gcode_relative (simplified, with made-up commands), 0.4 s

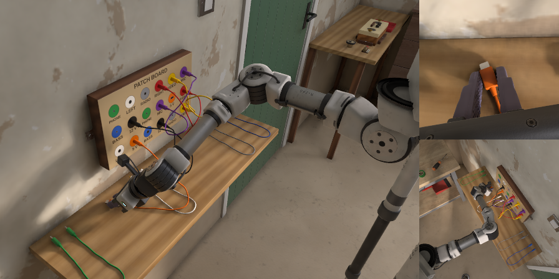R 881 187 856, 70 1 -71, 1 -100 0, 20. Base. Camera 417 737 1608, 26 -75 -61, -93 -36 5

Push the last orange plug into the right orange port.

G91 G1 X-1.9 Y-0.5 Z7.1 A0.0 B0.0 C0.0 S0.0
